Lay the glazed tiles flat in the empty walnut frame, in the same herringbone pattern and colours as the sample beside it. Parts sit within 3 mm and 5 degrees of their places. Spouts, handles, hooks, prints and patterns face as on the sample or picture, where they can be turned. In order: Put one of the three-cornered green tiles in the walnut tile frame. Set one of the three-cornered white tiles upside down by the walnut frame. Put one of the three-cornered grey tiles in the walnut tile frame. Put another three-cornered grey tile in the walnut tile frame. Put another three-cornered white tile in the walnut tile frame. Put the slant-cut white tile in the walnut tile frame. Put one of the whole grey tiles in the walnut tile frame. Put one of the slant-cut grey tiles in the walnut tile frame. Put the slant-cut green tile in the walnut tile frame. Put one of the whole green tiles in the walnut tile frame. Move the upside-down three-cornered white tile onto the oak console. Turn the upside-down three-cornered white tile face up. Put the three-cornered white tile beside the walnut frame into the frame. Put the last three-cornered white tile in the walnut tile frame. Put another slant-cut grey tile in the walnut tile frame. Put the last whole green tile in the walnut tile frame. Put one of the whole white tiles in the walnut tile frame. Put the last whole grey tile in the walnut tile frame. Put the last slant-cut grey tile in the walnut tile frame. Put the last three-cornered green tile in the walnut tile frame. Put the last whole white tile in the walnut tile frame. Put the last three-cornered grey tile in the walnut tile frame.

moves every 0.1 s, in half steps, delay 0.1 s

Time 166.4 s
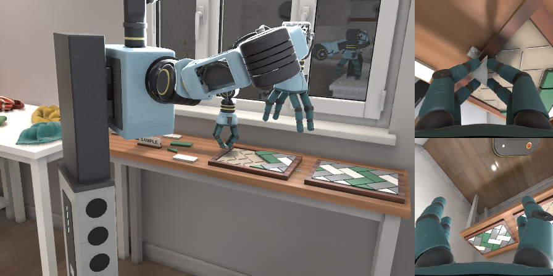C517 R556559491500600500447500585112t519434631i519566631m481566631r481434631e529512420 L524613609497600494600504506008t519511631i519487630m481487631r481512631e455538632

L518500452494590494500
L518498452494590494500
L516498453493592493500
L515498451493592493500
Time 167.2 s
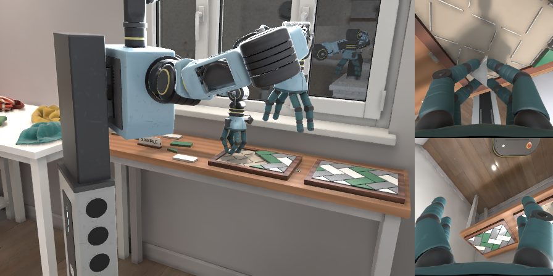C517 R556559491500600500447500585112t519434631i519566631m481566631r481434631e529513421 L531613592495599490551494414008t519511631i519487630m481487631r481512631e465539625

L516498453492590491500
L516498453492590491500
L516500456491590490500
L512502461491588490500
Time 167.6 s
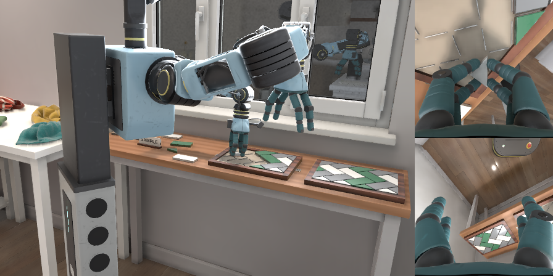C517 R556559491500600500447500585112t519434631i519566631m481566631r481434631e529513421 L534613584494599489499488401008t519511631i519487630m481487631r481512631e470541621

L509502470493574490500
L505500482496554493500
L502500492498530497500
hold
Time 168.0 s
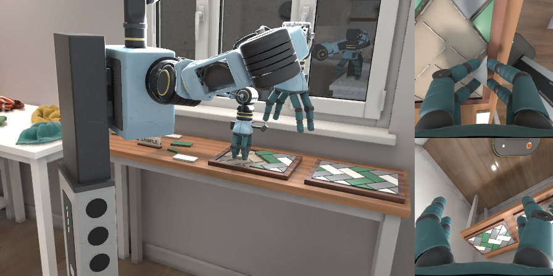C517 R556559491500600500447500585112t519434631i519566631m481566631r481434631e529513421 L536614579493599487457486411008t519511631i519487630m481487631r481512631e472542619

hold
L497498499
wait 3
Lt500493497
L497498502500502500500
hold
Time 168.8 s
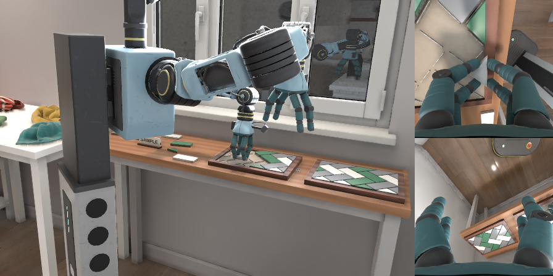C517 R556559491500600500447500585112t519434631i519566631m481566631r481434631e529513421 L536614579493599487455486412008t519511631i519487630m481487631r481512631e472542619

hold
hold
L496508501
L497518502
